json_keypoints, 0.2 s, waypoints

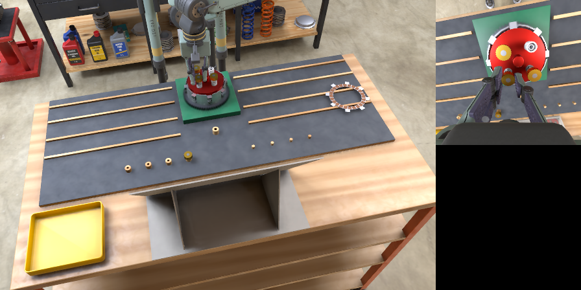R 558 -19 142, 0 0 -100, 15 99 0, 23. Base. Camera 1438 -110 926, -60 10 -79, 20 98 -3
{"arm": {"points": [558.4, -19.5, 261.8, 555.0, -40.0, 141.7, 561.6, 2.1, 141.9]}, "base": [0.0, 0.0, 0.000]}

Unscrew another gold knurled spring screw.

{"arm": {"points": [559.6, -20.4, 261.8, 565.3, -34.7, 141.7, 553.0, -5.2, 141.9]}, "base": [-0.1, 0.0, 0.000]}
